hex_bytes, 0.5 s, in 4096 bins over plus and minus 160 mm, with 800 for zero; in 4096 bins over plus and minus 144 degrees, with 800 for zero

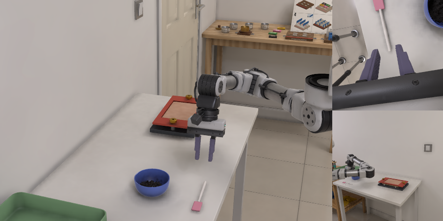R 119 713 1254, -6 97 -22, -96 0 26, 30. Base. Camera 825, 0 41 91, 100 0 0

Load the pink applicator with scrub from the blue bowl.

8487D68788007F07FDB94800800800
